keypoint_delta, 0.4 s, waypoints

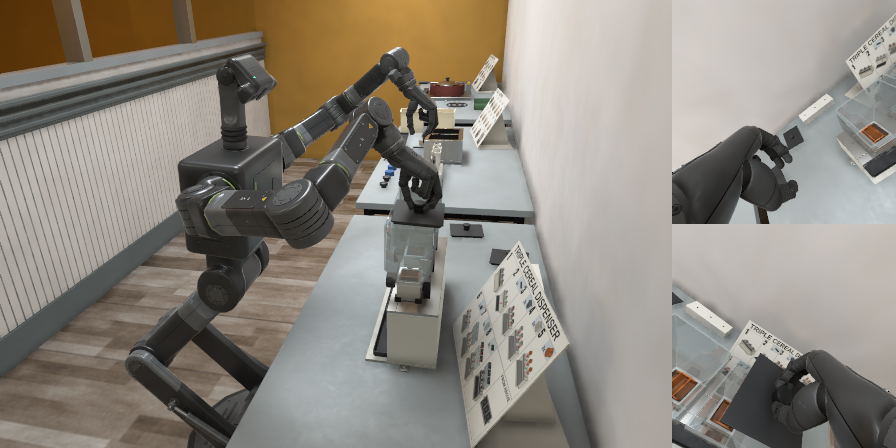R 168 425 1068, 0 100 0, 97 0 -24, 15, tips 15 32 124, 24 61 125, 7 63 125, -10 43 56, -22 41 51. L 240 379 1559, -12 99 1, -95 -12 28, 23, tips 15 -27 124, 24 -66 125, 6 -66 125, -10 -40 66, -22 -39 60. Base. Camera 831, -2 40 92, 100 4 0

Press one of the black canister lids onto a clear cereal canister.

R497501506515500499487501506t501512496i499494498m500492497r500500500l501499501 L500500500500500500500500500t500500500i500500500m500500500l500500500 B500500500
